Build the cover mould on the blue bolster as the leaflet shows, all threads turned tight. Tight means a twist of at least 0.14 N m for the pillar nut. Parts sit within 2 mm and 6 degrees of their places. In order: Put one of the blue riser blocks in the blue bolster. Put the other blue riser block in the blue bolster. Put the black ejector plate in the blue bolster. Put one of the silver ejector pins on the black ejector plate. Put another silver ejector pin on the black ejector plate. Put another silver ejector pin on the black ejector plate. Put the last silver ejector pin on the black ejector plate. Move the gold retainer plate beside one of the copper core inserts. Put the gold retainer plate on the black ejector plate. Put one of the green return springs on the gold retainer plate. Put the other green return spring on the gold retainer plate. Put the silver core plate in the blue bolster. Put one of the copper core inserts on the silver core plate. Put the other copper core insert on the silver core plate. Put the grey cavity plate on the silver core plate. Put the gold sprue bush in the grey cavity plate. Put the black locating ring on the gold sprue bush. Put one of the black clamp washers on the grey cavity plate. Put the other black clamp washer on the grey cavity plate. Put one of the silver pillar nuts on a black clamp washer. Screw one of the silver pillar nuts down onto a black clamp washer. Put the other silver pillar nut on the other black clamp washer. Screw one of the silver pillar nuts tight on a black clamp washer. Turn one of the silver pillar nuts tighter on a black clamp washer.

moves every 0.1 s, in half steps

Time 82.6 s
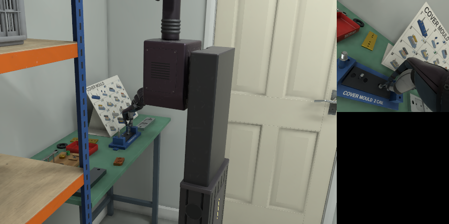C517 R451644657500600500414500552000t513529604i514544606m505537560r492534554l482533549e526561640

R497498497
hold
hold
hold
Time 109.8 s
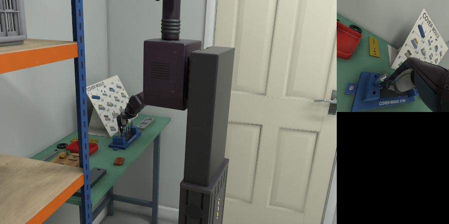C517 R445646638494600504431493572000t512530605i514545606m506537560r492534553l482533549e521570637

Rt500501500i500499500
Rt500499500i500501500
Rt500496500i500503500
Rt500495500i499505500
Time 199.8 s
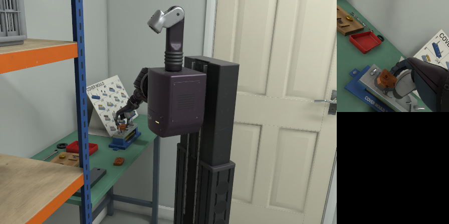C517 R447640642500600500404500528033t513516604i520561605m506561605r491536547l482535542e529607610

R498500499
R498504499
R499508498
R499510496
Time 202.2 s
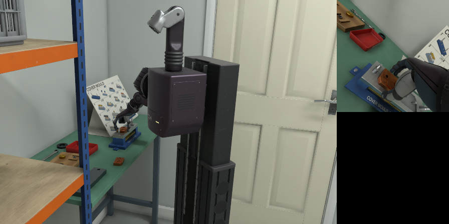C517 R447645642500600500404500528051t513508605i520571605m505571605r491535554l482533548e528609608

R501482498r500499501l500500501
R501478496l500500501
R501480496
R499488498
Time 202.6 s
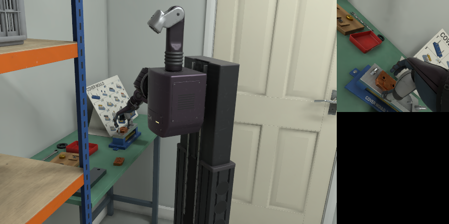C517 R447641642500600500404500528051t513508605i520571605m505571605r491534555l482533549e529607610

hold
hold
Rt500504500i500495500m500495500
hold
Rt500504500i500495500m500495500
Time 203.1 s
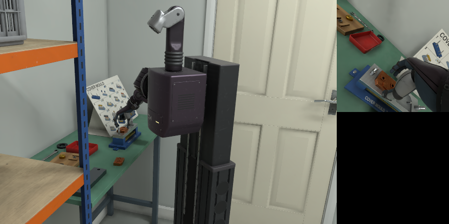C517 R447641642500600500404500528044t513511605i520567605m505567605r491534555l482533550e529607610

Rt500504500i500495500m500495500
Rt500504500i500495500m500495500
Rt500504500i500495500m500495500
Rt500505500i500495500m500495500
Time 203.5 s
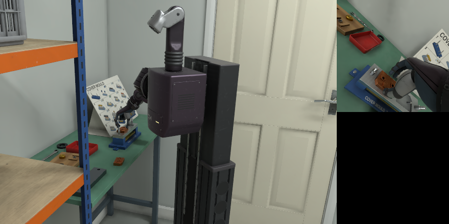C517 R447641642500600500404500528035t513514605i520562605m505562605r491534555l482533550e529607610

Rt500505500i500495500m500495500
Rt500505500i500495500m500495500
Rt500505500i500495500m500495500
Rt500505500i500495500m500495500
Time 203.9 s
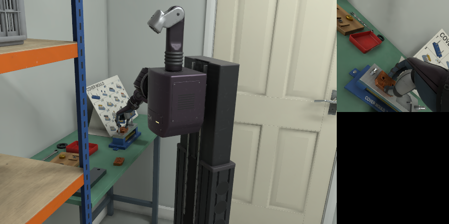C517 R447641642500600500404500528022t513521605i520555605m505555605r491534555l482533550e529607610

Rt500505500i500494500m500495500
Rt500505500i500494500m500495500
Rt500506500i500494500m500495500
Rt500506500i500494500m500495500
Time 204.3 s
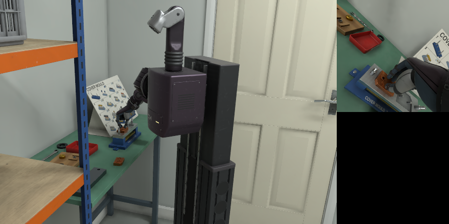C517 R447641642500600500404500528009t513527605i520548606m505549605r491534555l482533550e529607610

Rt500506500i500494500m500495500
Rt500506500m500495500
Rt500506500m500496500
R499500496t500505498i499497499m500498499
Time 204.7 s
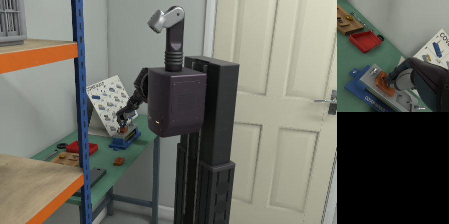C517 R447641642500600500404500528000t513534605i520543606m505543606r491534555l482533550e529607610

R499506496t500507498i499496499m500497499r500500498l501500499
R499512498t500504498i499498499
R499516498t500507498i499497499m500496499l500500498
R499518498t500506498m500497499r500501498
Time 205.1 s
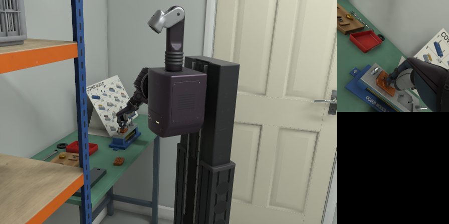C517 R447642642500600500404500528000t512535604i520541605m506542605r492534554l482533548e529608609

R499524498t501506498
R499528498500500500500t501507498i499494498m499496498r500500498l501501498
Rt501507498r500500498
R498528501m499495497r500500498l501501498
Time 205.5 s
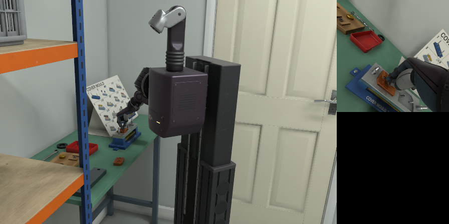C517 R447642642499600501404499527000t512537604i521540605m505543606r492534551l482534546e529608609

Rr500500498l500500498
Rr500501498l500500498
hold
R496516501r500501499
R496504501l500501500
R498492501
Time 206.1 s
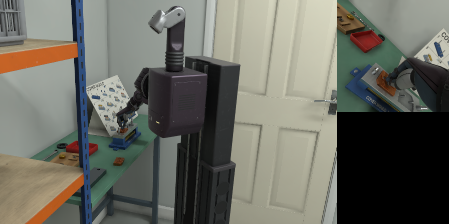C517 R447642642500600500404500527000t512536604i521540605m505542605r492535549l482534544e529608609

R500482500t501503499i499499500m500498499
R501482498i499500500r500499502l500499502
Rm500498499r500499503l500499503
R499498496t501505498i499499499m500497499
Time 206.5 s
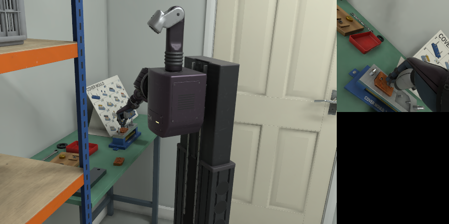C517 R447640642500600500404500528000t512535605i520541605m505542605r492535550l482534545e529607610

Rt501506498i499498499
hold
Rt501504499i499500500m500498499
Ri500501500
Rt501504499r500500501l501499501
Rm499499499
Rr500500501
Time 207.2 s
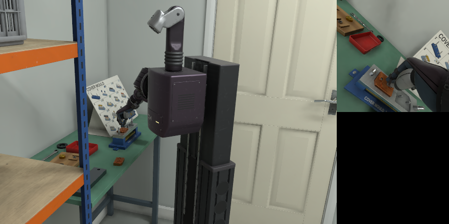C517 R447640642500600500404500528000t512535605i519540605m505542605r492534552l482533548e529607610

R499496498t500503499r500500501l500500501
R499488498t500504499e498492499
R499476496e498480499
R499464496m500498499e498466501
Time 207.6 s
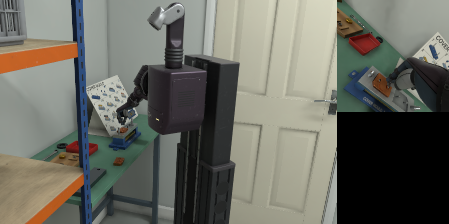C517 R447636642500600500404500528000t512535605i519540605m505542605r492534553l482533548e529604610

R499454498e499458502
R499446498t501503498e499452504
R499448496e499452504
R499456496e499456502
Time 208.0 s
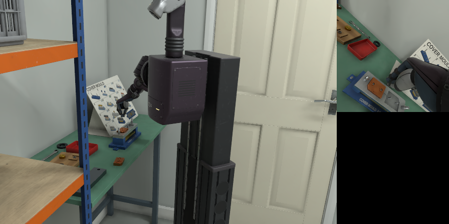C517 R447625642500600500404500528000t512534604i519540605m505542605r492534553l482533548e529594611

R499460498t501505499i501500500m500498499r500500499l500500499e498460501
R499460498e498460501
R499460498r500500498l500501498e500460500
R499460496e498460501
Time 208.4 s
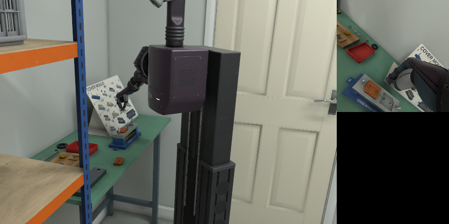C517 R447617642500600500404500528000t512535604i520540605m505542605r492534552l482533547e529585611

R499458496t500504499i500501500e498460501
R499458496t500503499r500500501l501500501e498460501
R499460498e500460500
R499462498i500501500l500499501e500460500
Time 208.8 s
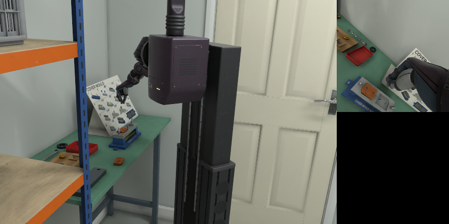C517 R447607642500600500404500528000t512535605i520540605m505542605r492534552l482534547e529577611

R499460498e500460500
R499460496t501504498e498460501
R499460496e498460501
R499462496t501505498i500501500e500460500
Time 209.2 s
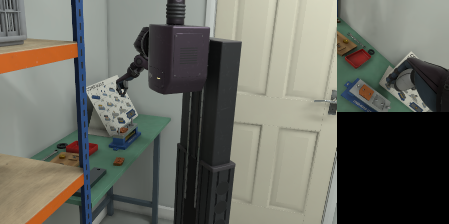C517 R447599642500600500404500528000t512535604i520540605m505542605r492534552l482533548e529568610

R499468498r500500499l501501499e499464498
R499480498e499476496
hold
hold
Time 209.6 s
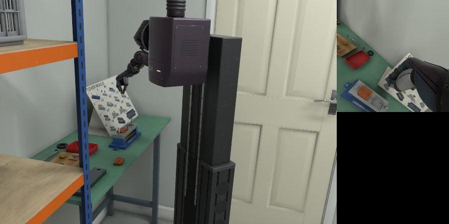C517 R447595642500600500404500528000t512535604i520540605m505542605r492534552l482534547e529562610

hold
hold
hold
Rt500505499 B497497500
Rr500500499 B490489500
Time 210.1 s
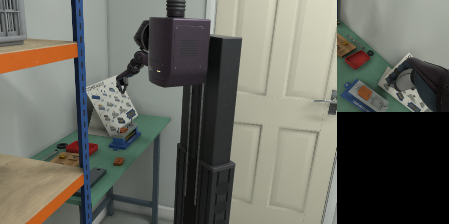C517 R447595642500600500404500528000t512535604i520540605m505542605r492534552l482534547e529562610

B480479500
B471470500
Rt501504498 B464463500
B460458500
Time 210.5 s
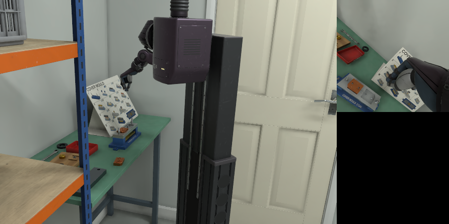C517 R451595659500600500404500528000t512535604i520540605m505542605r492534551l482534546e533562627

B460457500
B461458500
B465462500
B471469500
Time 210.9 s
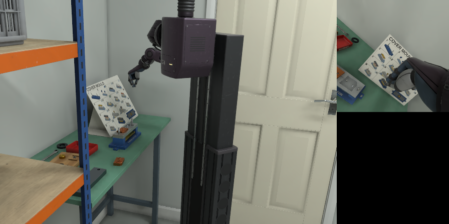C517 R458595684500600500404500528000t512535604i520540605m505542605r492534551l482534546e540562651

B479478500
B489489500
hold
hold
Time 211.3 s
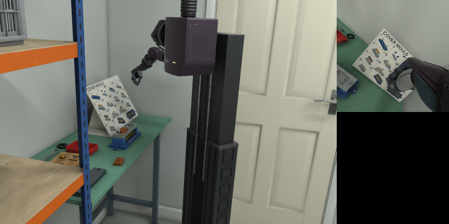C517 R460595692500600500404500528000t512535604i520540605m505542605r492534551l482534546e542563659

hold
hold
hold
Rt500504499
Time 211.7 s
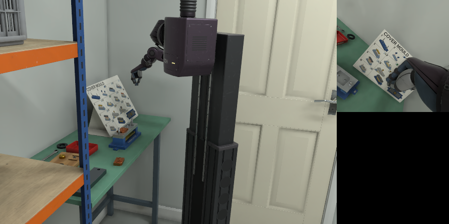C517 R460595691500600500404500528000t512535604i520540605m505542605r492534551l482534546e542562659

hold
hold
hold
hold
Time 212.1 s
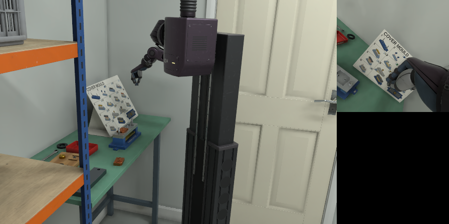C517 R460595691500600500404500528000t512535604i520540605m505542605r492534551l482534546e542562659

R499506488500490500500t500501499i501504501m500501500
R497512476500480500500t500489501i502515503m501513502r500500502l500500501
R497516466500472500500t500476501i503527502m501525501r500500504
R496518457500466500500t500473500i502527501m500526500l500500501
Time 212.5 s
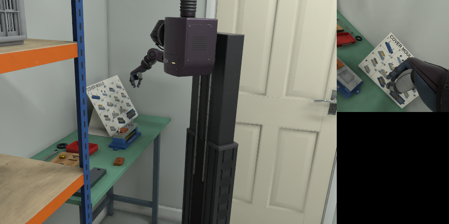C517 R459597687500600500401500515017t512524605i521553608m506554607r492534553l482534547e543562659

R496520455500464500500i499520498l500500501
R496520455500464500500t500492499i498510498r500500501l500500501
R496520457500464500500l500500501
R496520457500462500500t501500500i499500499
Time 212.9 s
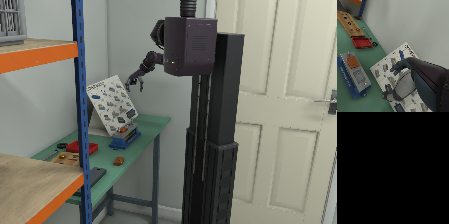C517 R459602678500600500401500487052t512507604i520572606m505571606r492534555l482534548e543562659

R494520458500464500500l500499501
R496520455500464500500
R496520455500464500500
R496520457500462500500l500500501
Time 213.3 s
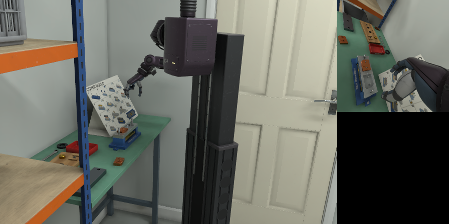C517 R458607669500600500408500460052t512507604i520571605m505571606r492534555l482533549e541562660

R496522457500462500500
R496522457500464500500
R494520456500464500500
R494520456499464498500
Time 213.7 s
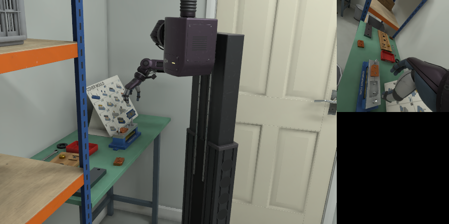C517 R457611660499600500423500436052t512507604i520571605m505571606r492534555l482533550e538563663

R496520457499464498500e476512509
R496520457500464500500
R496520455500464500500
R496522455500464500500
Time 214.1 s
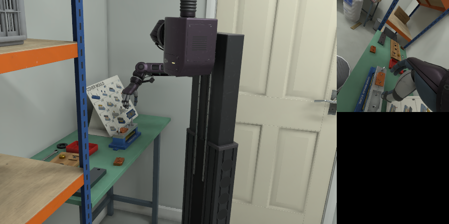C517 R456616651500600500443500418052t512507604i520571605m505571606r492534555l482533550e532565665

R496522457500462500500
R496520457500464500500
R496520457500464500500e463498523
R496520457500464500500e454490529
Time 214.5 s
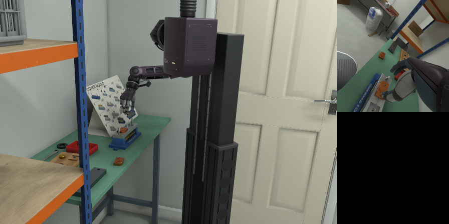C517 R456620643500600500465500406052t512507604i520571605m505571606r492534555l482533550e525566668

R496520457500464500500e453496524
R496520457500464500500e452504515
R494520456500464500500e446502515
R496520455500464500500e439496519
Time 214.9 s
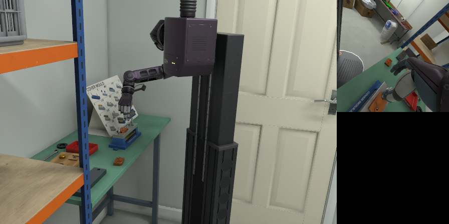C517 R455626633500600500496500400052t512507604i520571605m505571606r492534555l482533550e514566673

R496520455500464500500e437500513
R496522457499464498500e434500510
R496520457500464500500e430496509
R496520457500464500500e427496506
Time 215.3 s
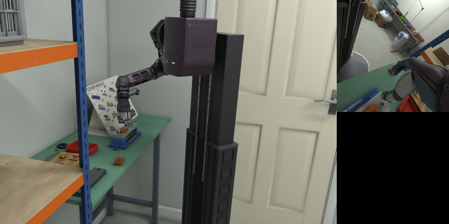C517 R454630624500600500524500403052t512507604i520571605m505571606r492534555l482533550e500565676

R496520457500464500500e427500498
R496520457498464501500e434510487
R496520457500464500500e437514482
R496520457500464500500e435514477
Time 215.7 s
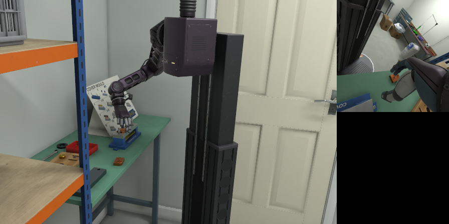C517 R453635615500600500550500413052t512507604i520571605m505571606r492534555l482533550e485567674

R496520457500464500500e438514472
R496520457500464500500e443518466
R496520457500464500500e448520463
R498520457499464498500e453520459
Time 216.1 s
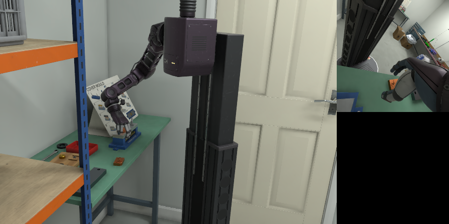C517 R452639608500600500569501428052t512507604i520571605m505571606r492534555l482533550e472571667

R498522457499464498500e454522455
R496522457500464500500e457520452
R496520457500464500500e459518451
R499520459500462500500e460516447
